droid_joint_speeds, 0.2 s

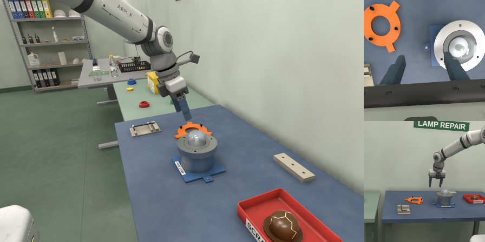R joints -30 28 92 -12 47 -143, 607 280 155, 29 -1 -96, 0 -100 1, 66. Torso joints 434. Camera 385 -311 419, 31 85 -42, 93 -36 -4

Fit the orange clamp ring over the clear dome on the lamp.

[-0.14, 0.66, -0.88, 0.49, 0.66, -0.71, 0.40, 0.000]
